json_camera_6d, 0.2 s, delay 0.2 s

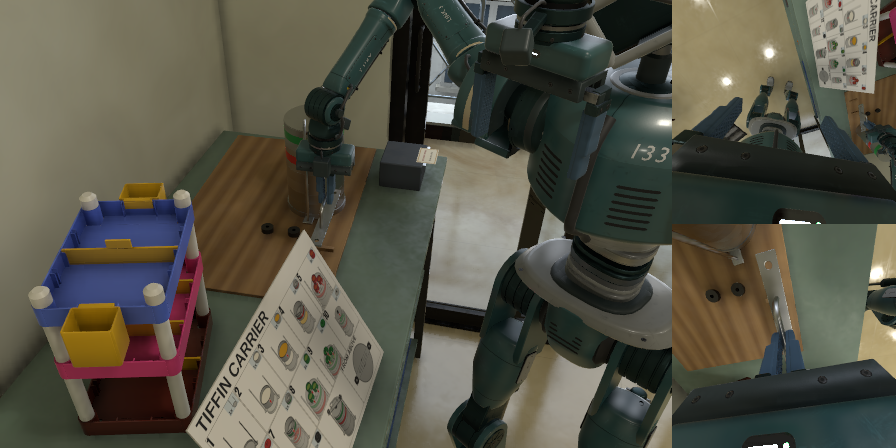R -21 -57 1314, 0 79 61, 98 12 -16, 7. L 201 -84 663, 1 80 60, -67 -44 60, 110. Base. Camera 916, -1 -80 -60
{"right": {"position": [-0.021, -0.057, 1.314], "rotation": [0.204, -0.599, 0.774, 0.979, 0.124, -0.162], "gripper": 0.007}, "left": {"position": [0.201, -0.084, 0.663], "rotation": [-0.745, 0.403, -0.532, -0.668, -0.439, 0.601], "gripper": 0.110}, "base": [0.000, 0.000, 0.000]}

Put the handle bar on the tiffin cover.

{"right": {"position": [-0.002, -0.152, 1.282], "rotation": [0.204, -0.596, 0.776, 0.979, 0.119, -0.166], "gripper": 0.000}, "left": {"position": [0.201, -0.084, 0.663], "rotation": [-0.744, 0.403, -0.532, -0.668, -0.440, 0.601], "gripper": 0.110}, "base": [0.000, 0.000, 0.000]}
